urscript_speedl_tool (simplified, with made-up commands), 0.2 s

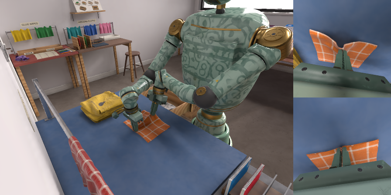R -85 601 719, 7 100 6, -64 0 76, 5. L 11 567 809, -26 94 -20, 65 2 -76, 2. Base. Camera 1376, -2 50 87, 100 4 0

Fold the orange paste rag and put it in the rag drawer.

right: speedl(in_tool([-0.005, 0.000, -0.050, 0.00, 0.00, 0.00]), a=5)
right: rq_move(241)
left: speedl(in_tool([-0.003, 0.001, -0.008, 0.00, 0.00, 0.00]), a=5)
left: rq_move(255)
set_base([0.000, 0.000, 0.00])
